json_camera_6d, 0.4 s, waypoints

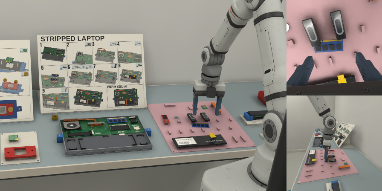R 238 62 1812, -7 92 39, 99 2 11, 75. Base. Camera 923, 8 -89 -46
{"arm": {"position": [0.238, 0.062, 1.812], "rotation": [-0.093, -0.396, 0.914, 0.993, 0.024, 0.112], "gripper": 0.075}, "base": [0.000, 0.000, 0.000]}

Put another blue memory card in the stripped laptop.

{"arm": {"position": [0.226, 0.062, 1.809], "rotation": [-0.065, -0.458, 0.886, 0.994, 0.048, 0.098], "gripper": 0.075}, "base": [-0.001, 0.000, 0.000]}
